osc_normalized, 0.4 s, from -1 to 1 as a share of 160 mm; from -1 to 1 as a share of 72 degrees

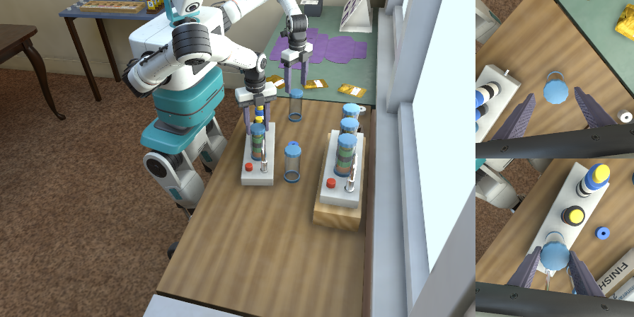R 342 -47 169, 0 0 -100, 75 67 0, 55. L 366 284 164, 0 0 -100, 41 91 0, 80. Base. Camera 795 -985 946, -38 65 -66, 89 45 -7

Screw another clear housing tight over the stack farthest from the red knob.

[-0.003, 0.001, -0.002, -0.003, 0.004, -0.019, -0.16, 0.004, 0.006, -0.020, 0.000, 0.000, 0.000, -0.24, 0.000, 0.000, 0.000]
